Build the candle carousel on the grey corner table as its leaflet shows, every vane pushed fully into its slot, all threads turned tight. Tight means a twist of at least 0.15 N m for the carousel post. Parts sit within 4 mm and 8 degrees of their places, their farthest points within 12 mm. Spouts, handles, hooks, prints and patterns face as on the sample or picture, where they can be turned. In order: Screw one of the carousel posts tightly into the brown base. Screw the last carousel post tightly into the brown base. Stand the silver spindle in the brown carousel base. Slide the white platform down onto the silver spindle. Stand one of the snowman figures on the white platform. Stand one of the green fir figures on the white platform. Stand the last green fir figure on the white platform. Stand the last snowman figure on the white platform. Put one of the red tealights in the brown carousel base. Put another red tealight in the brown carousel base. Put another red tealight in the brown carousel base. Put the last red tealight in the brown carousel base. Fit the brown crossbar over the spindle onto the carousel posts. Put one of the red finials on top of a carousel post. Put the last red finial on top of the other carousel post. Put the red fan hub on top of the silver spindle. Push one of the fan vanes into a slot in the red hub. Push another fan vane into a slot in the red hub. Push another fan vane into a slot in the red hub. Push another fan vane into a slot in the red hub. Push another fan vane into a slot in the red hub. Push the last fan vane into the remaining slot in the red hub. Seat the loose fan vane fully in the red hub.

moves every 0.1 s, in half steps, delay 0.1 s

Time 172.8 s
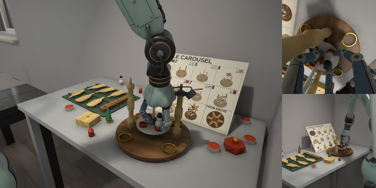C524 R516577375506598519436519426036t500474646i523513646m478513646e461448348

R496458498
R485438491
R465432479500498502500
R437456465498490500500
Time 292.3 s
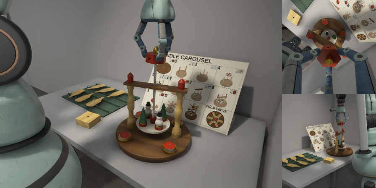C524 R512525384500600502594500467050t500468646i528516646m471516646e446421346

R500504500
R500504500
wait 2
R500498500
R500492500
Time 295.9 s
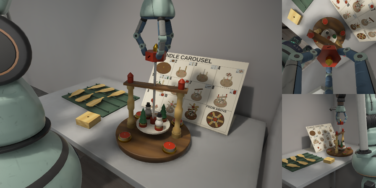C524 R511523384501600501594500467050t500468646i528516646m471516646e445421345

R500504500
R498508500
hold
R500504500
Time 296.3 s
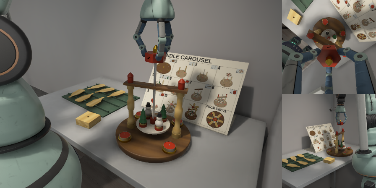C524 R511524384501600501594500467050t500468646i528516646m471516646e445421345

R500504500i482489493m518490493
R500506500
R500506500
R500506500
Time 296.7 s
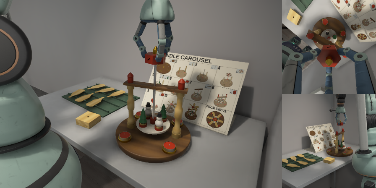C524 R511526384501600501594500467050t500468646i528516646m471516646e446421346

hold
hold
R500496498
R500492498
R500492502
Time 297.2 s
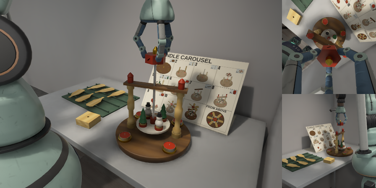C524 R511525384500600501594500467050t500467646i529516646m472516646e445421346

hold
R500500502
R500502500
R500504500
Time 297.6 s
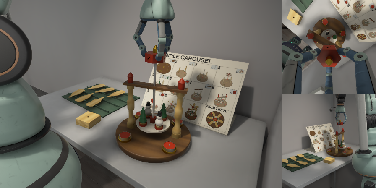C524 R511525384501600501594500467050t500467646i529516646m472516646e445421346

R500504500
R500504500
R500504500
R500504500
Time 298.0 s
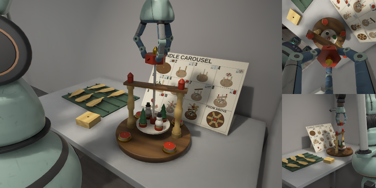C524 R511526385501600501594500467050t500467646i529516646m472516646e446421346

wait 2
R500496500
R500492498
R500492498
R500496496
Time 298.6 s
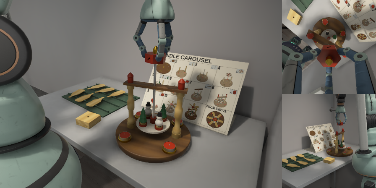C524 R511525384501600501594500467050t500467646i529516646m472516646e445421346

R500500498
R500502500
R500504500
R500504500
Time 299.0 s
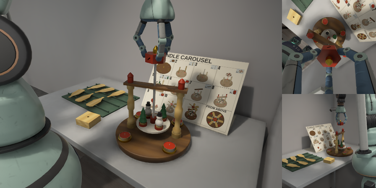C524 R511525384501600501594500467050t500467646i529516646m472516646e445421346

R500504500
R500504500
R500504500
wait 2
R500496500
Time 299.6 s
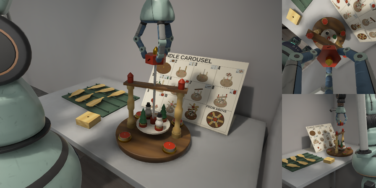C524 R512526384501600501594500467050t500467646i529516646m472516646e446421346

R500492500
R502492502
R504496504
R504500504
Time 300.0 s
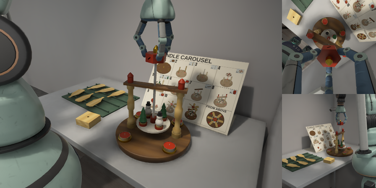C524 R512525384501600501594500467050t500467646i529516646m472516646e446421346

R502502502
R500504500
R500504500
R500504500
